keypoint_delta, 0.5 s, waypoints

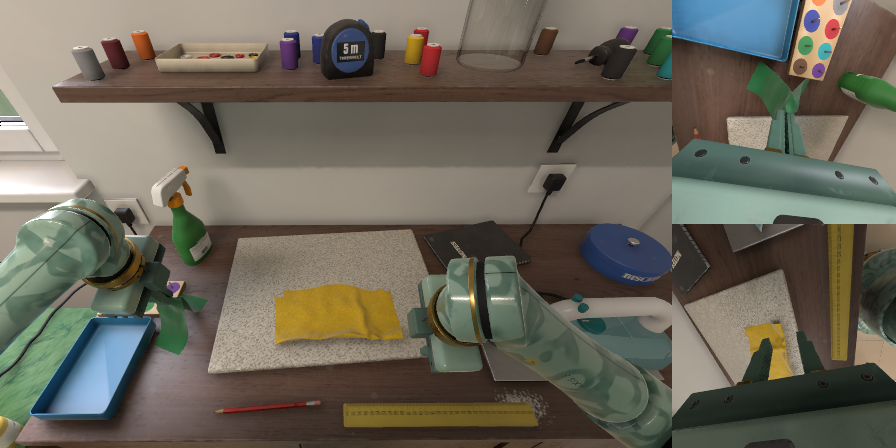R 138 438 231, -1 94 33, 2 33 -94, 35. L -298 443 303, -1 96 28, 1 -28 96, 2. Base. Head 0 42. Camera 1366, 0 67 74, 100 0 0

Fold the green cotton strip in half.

R500500500 L499472493502491520502492530 B500500500 E499500
